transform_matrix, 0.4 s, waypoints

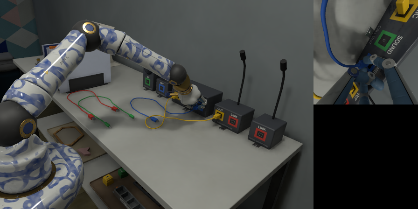R 751 -23 52, 68 10 -73, 74 -1 68, 22, tips 0 28 102, 12 -6 141, -15 1 144. Base. Camera -18 -616 513, 60 67 -44, 76 -65 4
matrix: -0.061 0.735 0.675 0.751 0.995 -0.006 0.097 -0.023 0.075 0.678 -0.731 0.052; gripper: 0.022; thumb: 0.000 0.028 0.102; index: 0.012 -0.006 0.141; middle: -0.015 0.001 0.144
base: 0.000 0.000 0.000

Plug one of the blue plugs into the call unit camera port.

matrix: -0.063 0.734 0.676 0.761 0.995 -0.005 0.099 -0.022 0.076 0.679 -0.730 0.051; gripper: 0.008; index: -0.004 -0.001 0.135; middle: 0.005 -0.002 0.134
